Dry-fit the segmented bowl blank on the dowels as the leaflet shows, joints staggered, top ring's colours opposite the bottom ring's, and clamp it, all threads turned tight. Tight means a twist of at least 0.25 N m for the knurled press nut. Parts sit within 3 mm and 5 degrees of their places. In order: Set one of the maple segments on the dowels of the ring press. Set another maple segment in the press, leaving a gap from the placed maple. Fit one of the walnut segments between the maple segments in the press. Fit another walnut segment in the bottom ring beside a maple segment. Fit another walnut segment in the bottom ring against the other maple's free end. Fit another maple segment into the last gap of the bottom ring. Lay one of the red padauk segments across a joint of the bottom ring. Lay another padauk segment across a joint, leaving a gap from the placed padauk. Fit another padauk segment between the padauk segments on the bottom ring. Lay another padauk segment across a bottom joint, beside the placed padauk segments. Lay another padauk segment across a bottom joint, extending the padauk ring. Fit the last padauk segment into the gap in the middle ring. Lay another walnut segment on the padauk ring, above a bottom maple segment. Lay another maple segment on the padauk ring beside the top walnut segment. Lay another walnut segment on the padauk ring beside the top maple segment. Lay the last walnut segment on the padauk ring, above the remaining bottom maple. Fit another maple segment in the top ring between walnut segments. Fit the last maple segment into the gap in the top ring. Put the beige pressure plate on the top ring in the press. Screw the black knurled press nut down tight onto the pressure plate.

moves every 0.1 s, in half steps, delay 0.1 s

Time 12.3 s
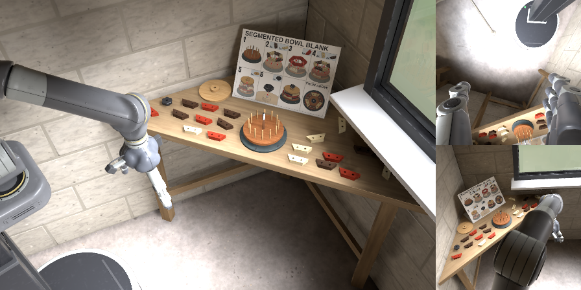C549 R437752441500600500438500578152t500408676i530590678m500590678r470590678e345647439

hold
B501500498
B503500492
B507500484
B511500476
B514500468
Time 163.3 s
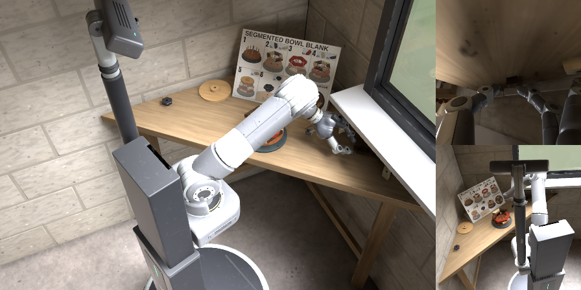C549 R611830538575561475537492592036t500470676i530624658m500528678r470624657e544717487

R513504504500494494500
hold
hold
R500500500
hold
hold
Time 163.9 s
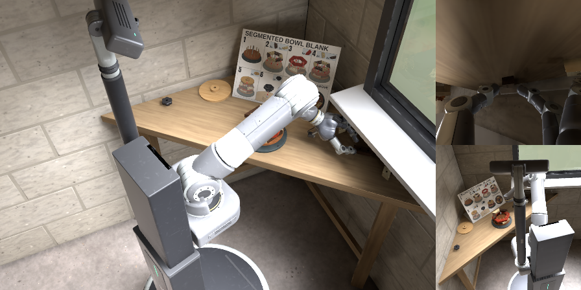C549 R614831539578559478534491594036t500470676i530624658m500528678r470624657e545718488

hold
R507506498
R514512496
R518514495
R518512495500498500500t500504500m500496500
R514510496
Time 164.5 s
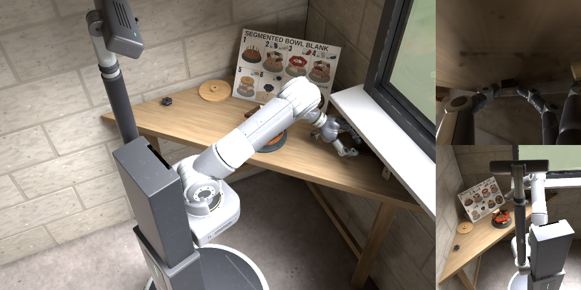C549 R617833538578559478534491594036t500470676i530624658m500528678r470624657e546720488

R509508497t500504500m500496500
R505504497t500504500m500495500
Rt500504500
Rt500504500m500496500
Rt500501500m500499500
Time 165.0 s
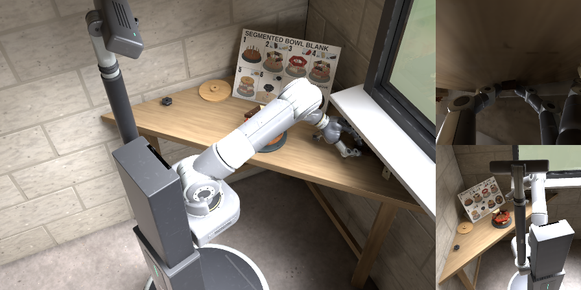C549 R619834538578558478533491594025t500474676i530624658m500523678r470624657e547721488

R500502500500502500500t500510497i500499501m500483494r500497503
R494502500500506500500t500520492i500495504m500468485r500493506
R485500502500510500500t500528487i500492507m500459477r500493506
R478496504502514501500t500526488i500491507m500461479r500492506e500506513
R474494502502518501500t500525490i500492506m500464482r500492506
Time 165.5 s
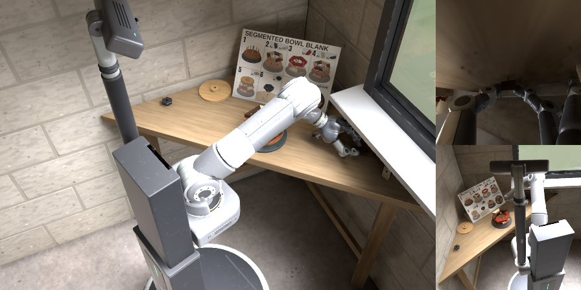C549 R616834538577558474538491592020t500476675i530618663m500520677r470618662e547722490

R471492499500522500500t500519493i500492506m500471487r500492506
R465490504500524500500t500513495i500492505m500479492r500492505
R465490506502526501500t500515495i500492505m500477491r500492505
R463490503502530501500t500518493i500495503m500473488r500492505
R461488503500532500500t500515495i500494503m500477491r500492505
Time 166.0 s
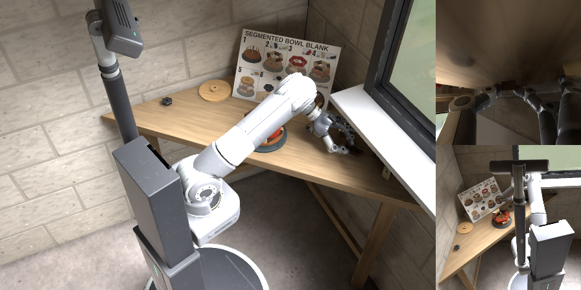C549 R608832538569559458558490581021t500476675i530606671m500520677r470607670e545723496

R456488505500534500500t500518493m500473488r500492505
R450486505500540500500t500520492m500470486r500494503e491518535
R448484505500544500500t500523491i500496502m500466484r500497501
R448482505502546501500t500525489i500496502m500463481
R448482505502546501500t500526489i500496502m500462480r500498500
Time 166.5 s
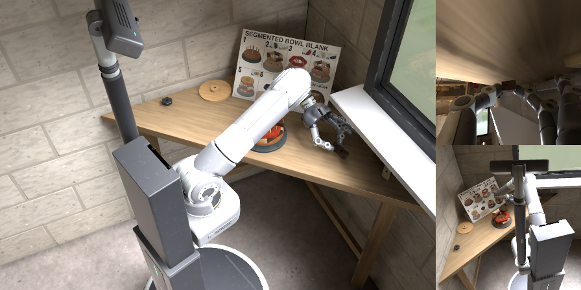C549 R594828539549560437583489555020t500477675i530600674m500520677r470597675e542726505

R450482505500544500500t500525489i500497501r500497501
R455484505500542500500i500498501m500463481
R458484506500540500500t500524489i500498501
R461482504502540501500e500516513
R461482504502542501500
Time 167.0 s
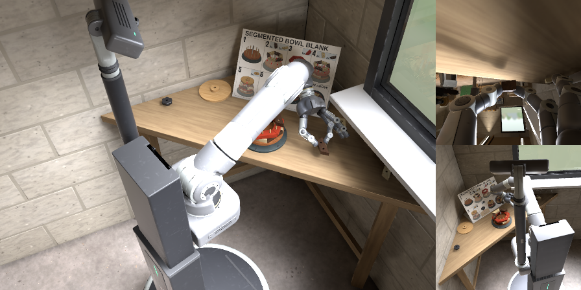C549 R580823540521561424598489517020t500477675i530595676m500520677r470595676e539729512

R460482502501544503500
R457480503502546501500
R457480503500550500500
R455478503500552500500
R453478504502554501500e519502479
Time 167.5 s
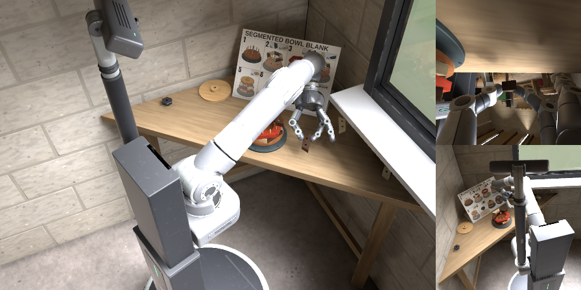C549 R567818541486563423596489473020t500477675i530595677m500520677r470594676e539732513

R453478504502556501500e528500465
R455478503502558501500e531498455
R455480505499558502500e532498445
R457482503499556502500e533494437
R461484503501552503500
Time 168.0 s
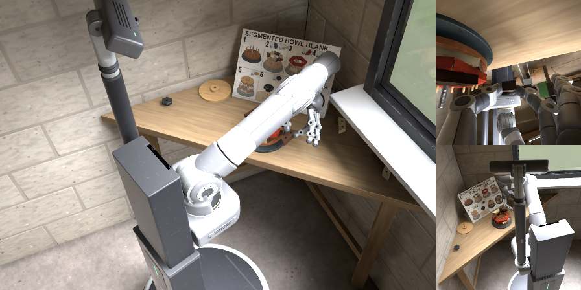C549 R553812543449563442568489428020t500477675i530595677m500520677r470594676e546731503

R464486501501550503500
R468490502501546503500
R470492501502542501500
R472496502500538500500e511484438
R475498500501536503500
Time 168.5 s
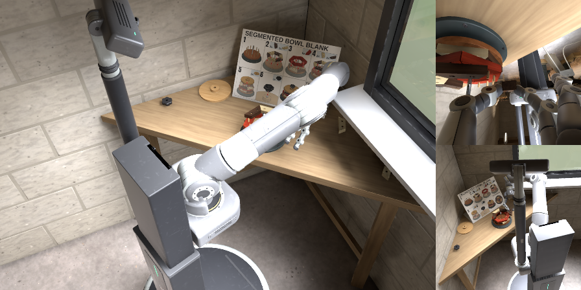C549 R543809544429563469532490406020t500477675i530595677m500520677r470594676e551727486

R477498501501538503500
R474498502501540503500
R472502502501540503500
R473504500501542503500
R473504500503542503500e488472438
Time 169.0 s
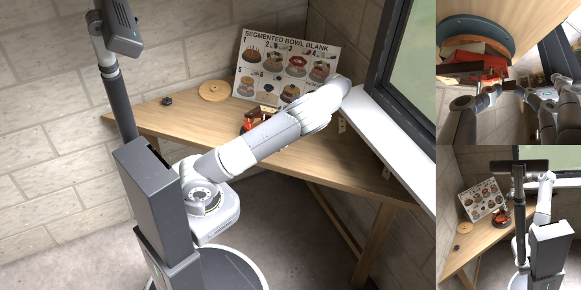C549 R536809546421561496497490401020t500477675i530595677m500520677r470594676e551721472

R473504500503540503500e485474441
R477504499501534503500e483474453
R481504500501530503500
R485504500502522501500
R490502499502514501500
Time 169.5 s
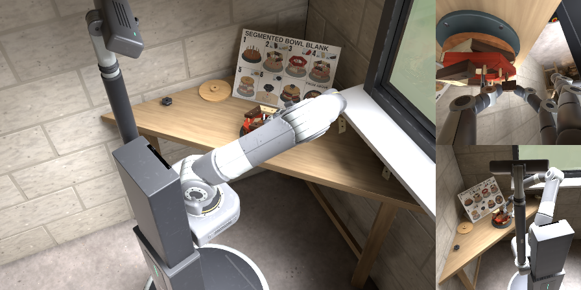C549 R529810547422558523465491407020t500477675i530595677m500520677r470594676e547714459

R496500501500508500500t500522491i500499500m500466483
Rt500516494i500498501m500473489r500497501
Rt500511496i500497501m500482493r500496502
Rt500510497m500483494r500498501
Ri500500499r500501500
hold
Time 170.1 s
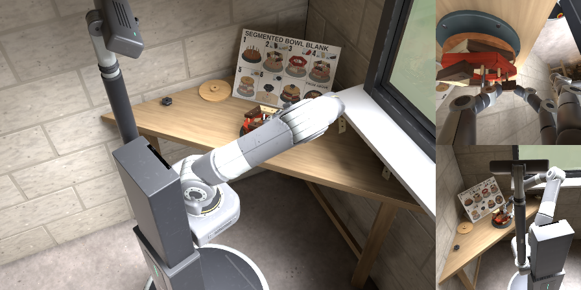C549 R529810547423559527461491408021t500476675i530592678m500521678r470592678e546712456

hold
R500500500504496501500
R502500501506492500500
R502502501
R500506500500498500500
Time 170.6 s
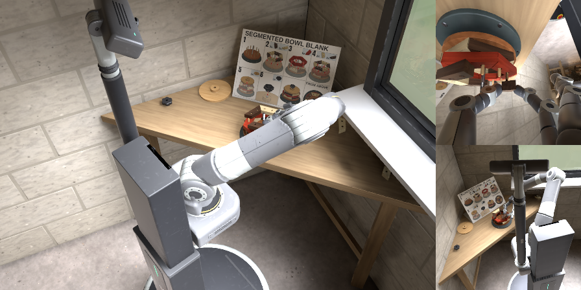C549 R529810547423558526464493407021t500476675i530593676m500521678r470593677e547713456

R498512499
R500518500
R501518498
R499516497t500510497i500501500m500485495r500501499
R498514499t500508497m500488496
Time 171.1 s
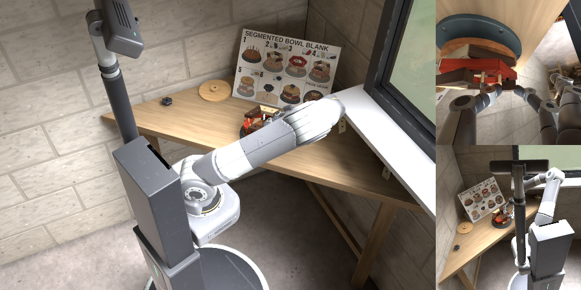C549 R529813547422558525464493407021t500476675i530593676m500521678r470593677e548715457

R500510500t500507498m500490497
Rt500505498m500492497
R501502498t500505499i500501500m500493498r500501500
Rm500492497
Rt500507498m500491497
Rt500505499m500492498
R500500500t500502499m500498499
Rt500499500m500501500
R500498500t500498500m500502500e502504494
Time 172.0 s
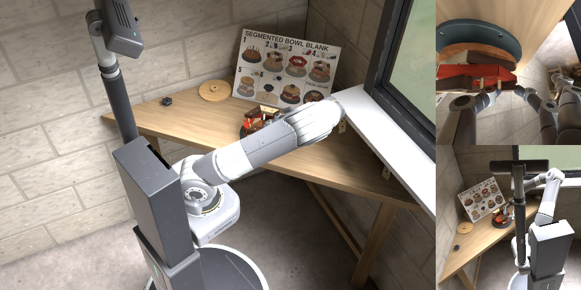C549 R529815547422558525464493407023t500475676i530595676m500522678r470595676e549716458

R501492498t500496500m500503500
R505480497500502500500t500495500m500504500
R513472493500508500500t500495500i500514492m500505500r500514492
R535480484501518503500t500498500i500519489r500519489
R555494473501528504500i500523485r500523485
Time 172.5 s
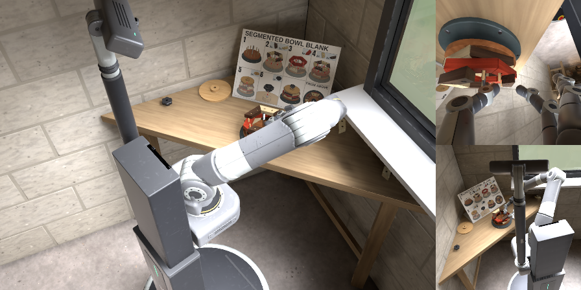C549 R531811546424558529460493408034t500469676i530601673m500527678r470601673e547714455

R571506468501536504500i500517488r500517488e497502444
R575510467503540505500t500497500i500511492m500504500r500511492e496506438
R590514461503548505500t500488500i500506495m500513500r500507495e493508435
R604518455503556505500t500483500i500503498m500517500e491510430
R609520455505558506500r500501499e488512431
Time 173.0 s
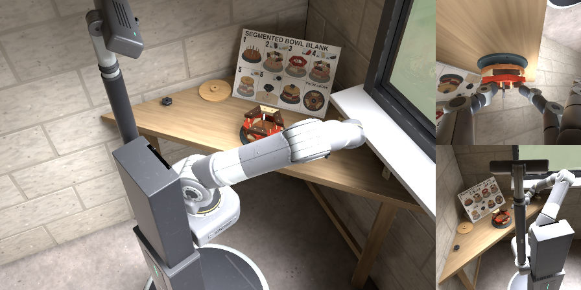C549 R553813537438554557429492431048t500464676i530623658m500535678r470624658e546714441

R609520455505560504500i500504496e487514435
R609520455505560504500i500504497r500501499e486514437
R611522453506560502500r500503497e488516439
R611522455506560502500i500502498e487520441
R608522457506560502500r500503497e488524446
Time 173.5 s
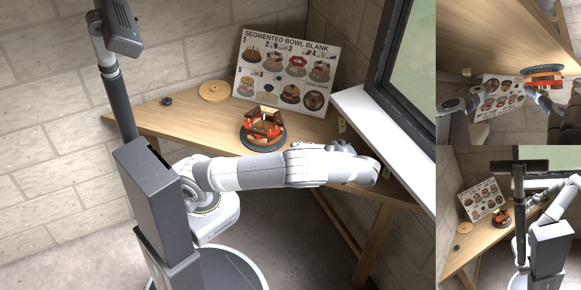C549 R585819525476549584403490479070t500452676i530624657m500545678r470623659e543719424

R605520460506558500500e488528446
R600520462504556499500e490532446
R586518468504548499500e492534453
R569514474505540497500
R557510480503534497500
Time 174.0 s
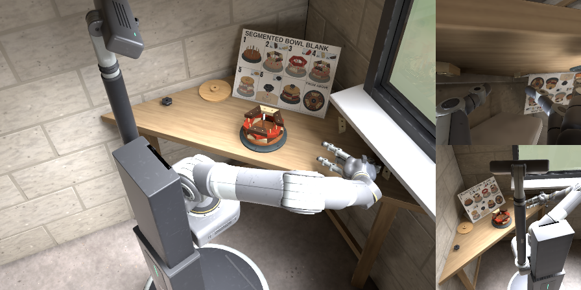C549 R612824515519544588404488526070t500452676i530625657m500545678r470622659e541727410

R549510484503530499500
R542508488503524499500
R535506490503520499500
R523504493501514498500
R514502496501508498500
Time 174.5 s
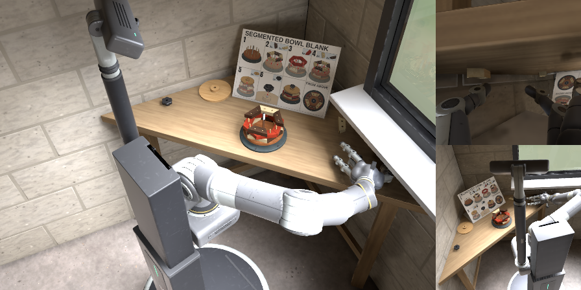C549 R625827510539542582413488548070t500452676i530625657m500545678r470622659e540736402

hold
R502500501500502500500
hold
R499500502
hold
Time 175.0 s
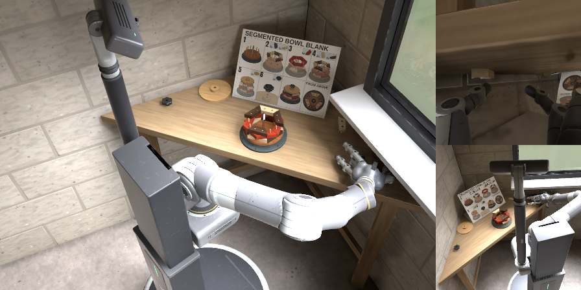C549 R626827510541542581414488550070t500452676i530625657m500545678r470622659e540739400

hold
R500506500
R501512503
R501514503
R500512500
R500508500
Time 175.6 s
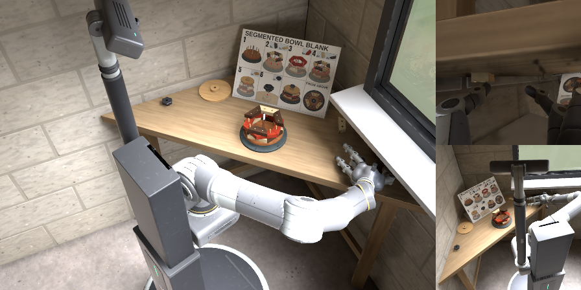C549 R626830510541542581414489550070t500452676i530625657m500545678r470622659e540741399

R500504500
R497502501
R491502501e494512486
R485502502e491516481
R479500502e489512482
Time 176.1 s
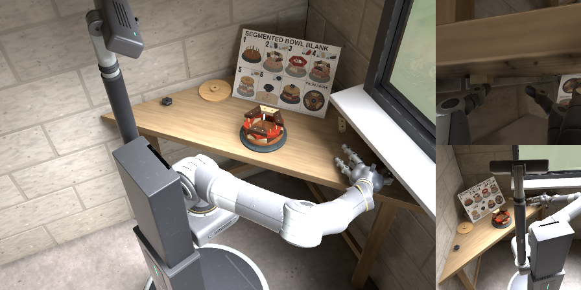C549 R625830510541542581414489550070t500452676i530625657m500545678r470622659e540743398

R470502503e484512478
R463502505e481520473
R456502505t500501500e477530466
R452502506e471536459
R448502507e469550459
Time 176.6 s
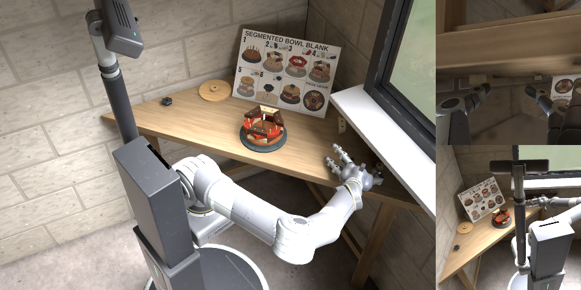C549 R616830511542542581414489550071t500451676i530625657m500545678r470622659e535749390

R443502507e462560454
R439502508t500502500e461568458
R437502507e458572461
R432502510
R434500509t500502499
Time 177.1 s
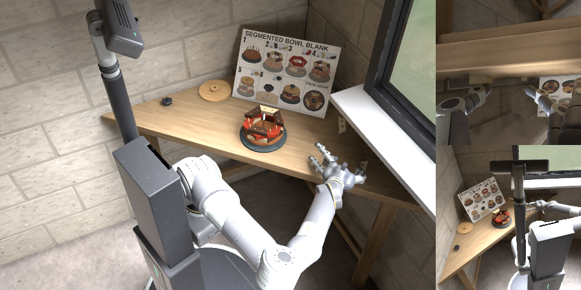C549 R600830513542542581414489550070t500452676i530625657m500545678r470622659e524767378

R441502509e462554480
R443502509e466544483
R445502508t500501500e467540485
R450502507e470534488
R458500506
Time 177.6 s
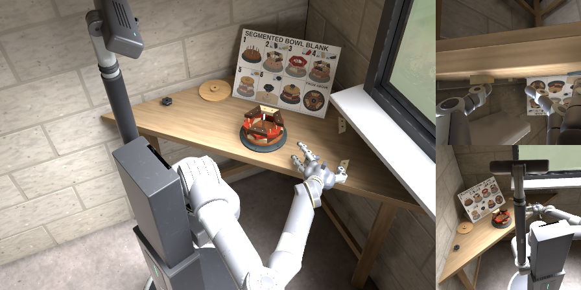C549 R584830515542542581414489550069t500453675i530625657m500545678r470622659e513784372

R463500505
R467500504
R475500505t500500501
R484502503
R489502501
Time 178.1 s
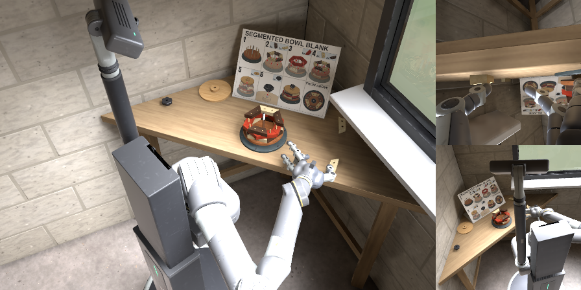C549 R575830516542542581414489550069t500453676i530625657m500545678r470622659e507790370

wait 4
Rt500500499
hold
hold
R502500501
R500498500
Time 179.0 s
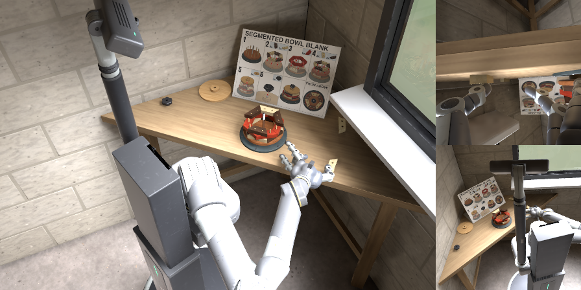C549 R574830516541542581414489550070t500452676i530625657m500545678r470622659e506791370

R500496500
R500494500
R501486498499496502500
R501480498497492501500
R500484500496490501500e526418504
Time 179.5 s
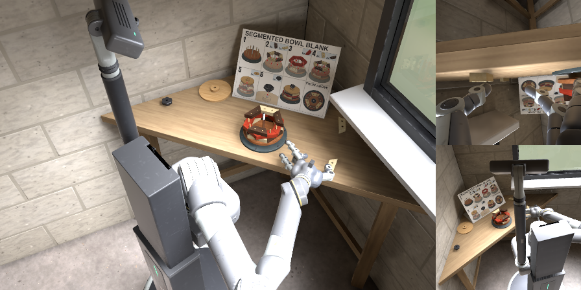C549 R574828516540543581414488549070t500452675i530625657m500545678r470622659e507787370

R500494500496490501500e523428505
R501498498497490501500
R500500500497490503500
R503500499495490503500e528404524
R500500500496490501500e529398534
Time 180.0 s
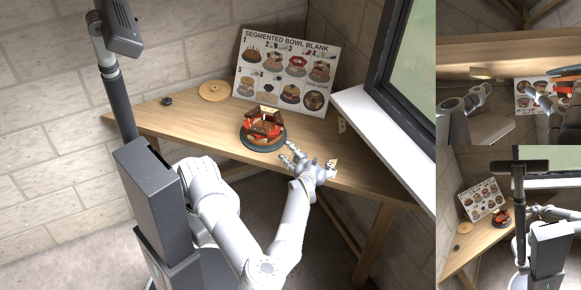C549 R574827515532546583410488541070t500452675i530625657m500545678r470622659e514764372

R498502499497492501500
R501500498497492501500e533366569
R503498499496488501500e532358590
R503498499494486500500
R503498499493484502500
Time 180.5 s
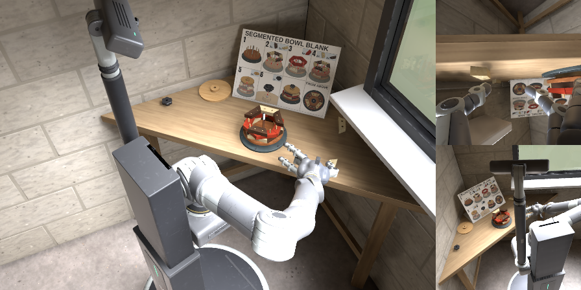C549 R574826515524549584406489533070t500452675i530625657m500545678r470622659e522731388

R501498496493482502500
R501500498491482501500
R501500498491482501500t500504500m500496500r500503498
R503498499487470500500t500512500m500488500
R503500497481458500500m500488500
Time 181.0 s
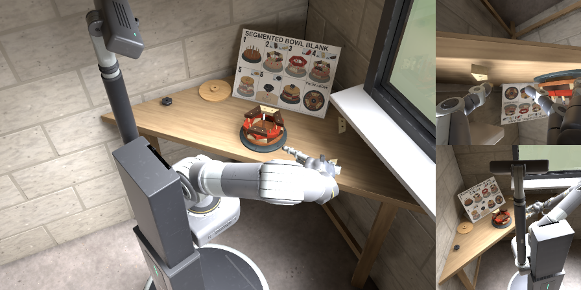C549 R574826514509555583402489518069t500453675i530625657m500545678r470623659e527712409

R503500497479454500500t500512500m500488500
R501500496480454498500t500502500m500496499
R502500494478454495500t500511498i500495504m500482495r500496504e523492560
R503502497478454495500t500504500i500499500m500497500r500501500
R503502499481456494500i500501499m500499501
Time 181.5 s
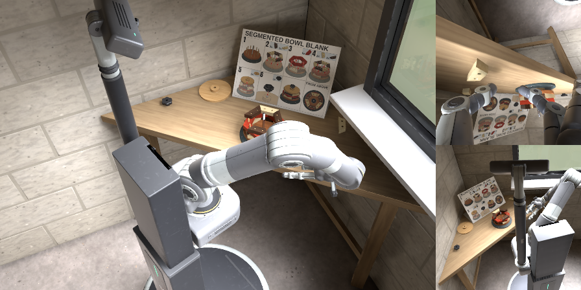C549 R574826513479570569403491479041t500465675i530624657m500529677r470624657e533704431

R501502498482456492500t500506499i500501500m500493499r500499500
R501500498482454490500t500516496i500496504m500477492r500496504
R500500500485452489500t500500501i500501500m500503501r500502498
R500502500485452487500e511502539
R498502499486452483500i500503497r500504496
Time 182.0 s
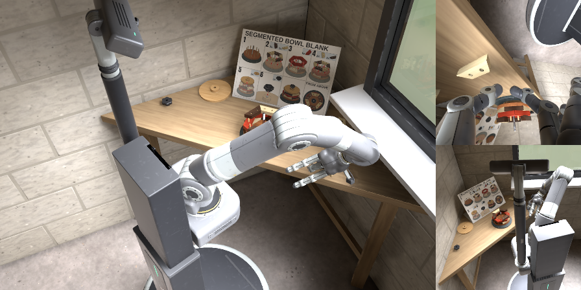C549 R574826511461582542420492441012t500477673i530622660m500513673r470620661e537704445

R498502499487450481500
R498502499487448481500
R500502500490446480500t500499500e493492536
R500502500492444479500
R501502498493446477500
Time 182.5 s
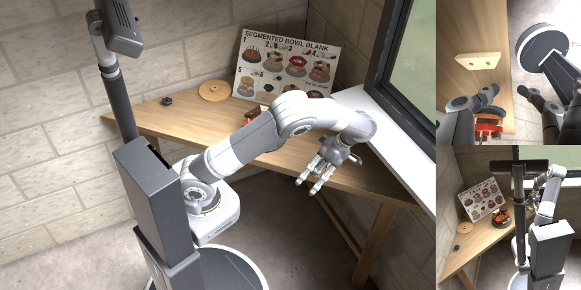C549 R574827510463592513455495411035t500470676i530624657m500528678r470624657e537702455

R501500498495448477500
R501500498498454480500e482484509
R503498499499458483500
R503500499500462485500
R503500499502468486500
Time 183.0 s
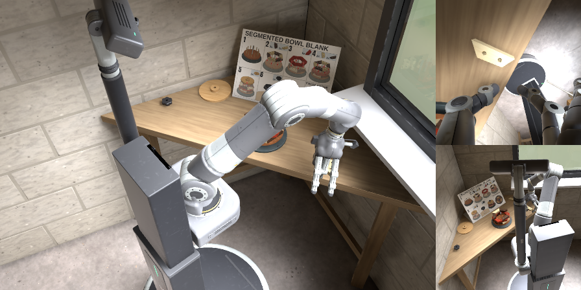C549 R575827509480598496500496400036t500469676i530624657m500528678r470624657e532698459

R504498499504470487500
R504498499504472489500
R506498500504472489500
R506500500504470489500
R507498498506470489500
